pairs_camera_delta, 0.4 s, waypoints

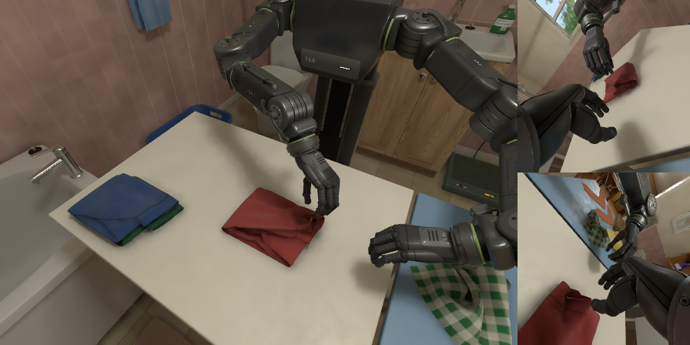R 121 67 556, -11 87 49, 74 40 -54, 26, tips 13 20 104, 18 59 106, 4 59 105, -11 59 102, -23 61 92. L 238 153 495, -29 63 72, 91 42 0, 26, tips 12 -19 105, 18 -58 105, 3 -59 105, -11 -59 102, -23 -61 91. Base. Camera 540, -2 -71 -71

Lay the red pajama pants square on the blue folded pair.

R: position x=-145 y=-39 z=+55 rotation rx=+2.7 ry=+8.0 rz=-16.4 grip=+1 thumb thumb_x=+0 thumb_y=+0 thumb_z=+0 index index_x=+0 index_y=+0 index_z=+0 middle middle_x=+0 middle_y=+0 middle_z=+0 little little_x=+0 little_y=+0 little_z=+0 | L: position x=+0 y=+0 z=+0 thumb thumb_x=+0 thumb_y=+0 thumb_z=+0 index index_x=+0 index_y=-1 index_z=+0 middle middle_x=+0 middle_y=+0 middle_z=+0 little little_x=+0 little_y=+1 little_z=+0 | base forward=+0 left=+0 turn_left=+0.0
